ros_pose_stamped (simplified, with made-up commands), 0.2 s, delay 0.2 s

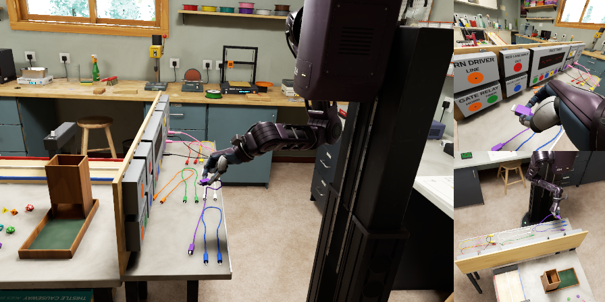R 323 -55 192, 47 29 -83, 52 -85 0, 5, tips 13 28 104, 13 52 105, 6 38 53, -8 36 47, -18 35 43. Base. Camera 363 760 611, -10 -92 -38, -99 8 6
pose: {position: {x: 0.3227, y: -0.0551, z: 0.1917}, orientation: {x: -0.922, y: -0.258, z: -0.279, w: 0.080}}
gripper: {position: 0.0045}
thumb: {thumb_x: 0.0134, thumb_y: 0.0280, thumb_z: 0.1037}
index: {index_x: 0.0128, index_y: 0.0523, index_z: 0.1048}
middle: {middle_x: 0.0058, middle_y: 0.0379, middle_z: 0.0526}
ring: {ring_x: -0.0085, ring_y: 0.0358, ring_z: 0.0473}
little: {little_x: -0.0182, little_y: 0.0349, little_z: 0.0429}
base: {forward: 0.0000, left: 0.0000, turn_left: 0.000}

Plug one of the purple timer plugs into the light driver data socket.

pose: {position: {x: 0.3229, y: -0.0536, z: 0.1918}, orientation: {x: -0.921, y: -0.258, z: -0.280, w: 0.080}}
gripper: {position: 0.0000}
thumb: {thumb_x: 0.0134, thumb_y: 0.0340, thumb_z: 0.1027}
index: {index_x: 0.0138, index_y: 0.0463, index_z: 0.1038}
middle: {middle_x: 0.0057, middle_y: 0.0375, middle_z: 0.0530}
ring: {ring_x: -0.0089, ring_y: 0.0354, ring_z: 0.0469}
little: {little_x: -0.0176, little_y: 0.0341, little_z: 0.0434}
base: {forward: 0.0000, left: -0.0044, turn_left: 0.000}
